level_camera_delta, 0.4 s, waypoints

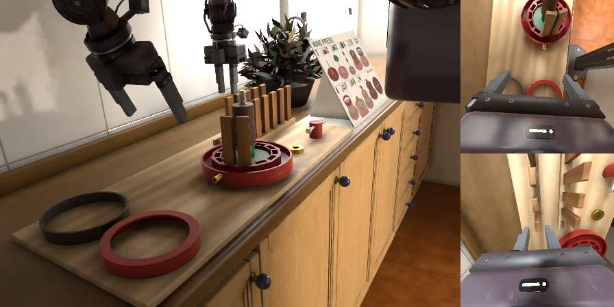R -22 198 1060, 0 100 0, 82 0 -57, 32. L -141 144 623, 25 89 38, 83 0 -55, 110. Base. Camera 360, -3 35 94, 100 7 0

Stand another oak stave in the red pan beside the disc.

R500533501500500500500 L500500500500500500500 B500500500
